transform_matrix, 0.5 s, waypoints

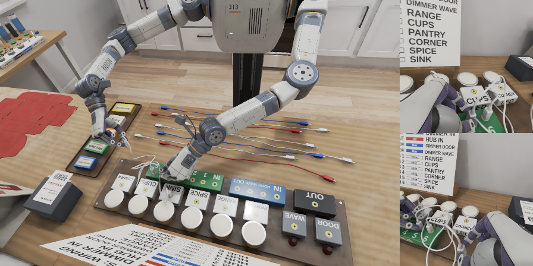R 634 -365 914, 1 57 -82, 100 -2 0, 2, tips 16 34 124, 16 57 125, 7 45 63, -10 43 56, -22 42 51. L 692 -196 857, -1 -73 -69, -100 3 -2, 1, tips 17 -36 124, 16 -58 126, 7 -45 63, -10 -43 56, -22 -42 51. Base. Camera 1011 91 1485, -61 -25 -75, -25 96 -12
right matrix: 0.016 1.000 0.014 0.634 0.819 -0.021 0.573 -0.365 0.573 0.002 -0.819 0.914; gripper: 0.002; thumb: 0.016 0.034 0.124; index: 0.016 0.057 0.125; middle: 0.007 0.045 0.063; ring: -0.010 0.043 0.056; little: -0.022 0.042 0.051
left matrix: -0.032 -0.999 -0.011 0.692 -0.686 0.030 -0.727 -0.196 0.727 -0.016 -0.686 0.857; gripper: 0.001; thumb: 0.017 -0.036 0.124; index: 0.016 -0.058 0.126; middle: 0.007 -0.045 0.063; ring: -0.010 -0.043 0.056; little: -0.022 -0.042 0.051
base: 0.000 0.000 0.000

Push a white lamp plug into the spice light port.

right matrix: 0.012 1.000 0.014 0.635 0.801 -0.018 0.598 -0.314 0.599 0.004 -0.801 0.957; gripper: 0.000; thumb: 0.017 0.041 0.122; index: 0.017 0.050 0.123; ring: -0.010 0.043 0.055; little: -0.021 0.042 0.051
left matrix: -0.025 -1.000 -0.014 0.692 -0.691 0.028 -0.722 -0.195 0.722 -0.008 -0.692 0.858; gripper: 0.015; thumb: 0.016 -0.025 0.124; index: 0.015 -0.067 0.125; middle: 0.007 -0.042 0.067; ring: -0.010 -0.039 0.060; little: -0.022 -0.042 0.054
